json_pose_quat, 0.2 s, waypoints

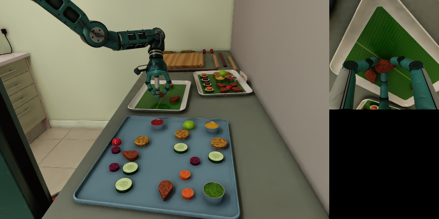R 527 44 42, 0 0 -100, 34 94 0, 35, tips 0 -26 152, 22 13 152, -22 13 152. Base. Camera 287 -838 427, 25 85 -46, 95 -32 -6
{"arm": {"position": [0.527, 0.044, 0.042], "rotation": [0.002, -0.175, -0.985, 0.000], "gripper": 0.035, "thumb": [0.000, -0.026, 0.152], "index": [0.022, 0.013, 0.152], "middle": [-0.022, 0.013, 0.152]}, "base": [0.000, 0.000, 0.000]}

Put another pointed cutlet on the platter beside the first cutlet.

{"arm": {"position": [0.528, 0.044, 0.037], "rotation": [0.002, -0.166, -0.986, 0.000], "gripper": 0.021, "thumb": [0.000, -0.021, 0.150], "index": [0.017, 0.012, 0.150], "middle": [-0.015, 0.007, 0.149]}}
